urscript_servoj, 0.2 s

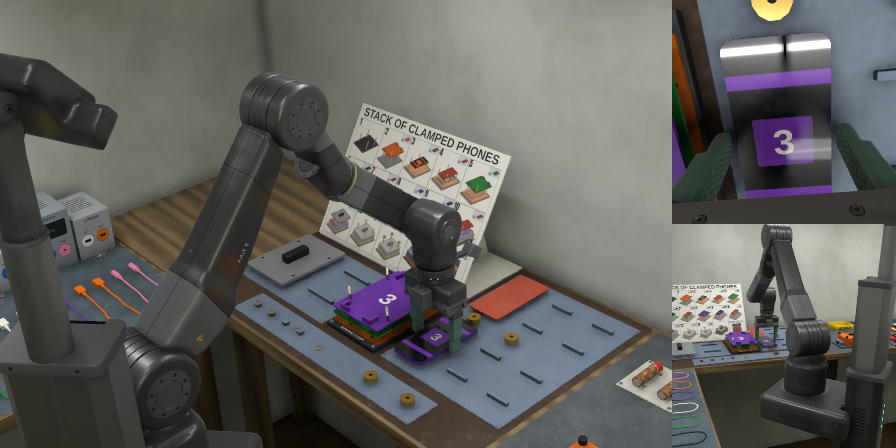R joints 39 50 80 0 50 2, 441 -391 22, 0 0 -100, -66 -75 0, 81. Torso joints 472. Camera -1004 -496 1038, 87 16 -47, 15 -99 -7
servoj([0.6790, 0.8690, 1.3951, 0.0014, 0.8775, 0.0389])
rq_move(67)
set_torso([0.472])

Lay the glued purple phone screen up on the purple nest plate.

servoj([0.6795, 0.8710, 1.3945, 0.0016, 0.8772, 0.0383])
rq_move(113)
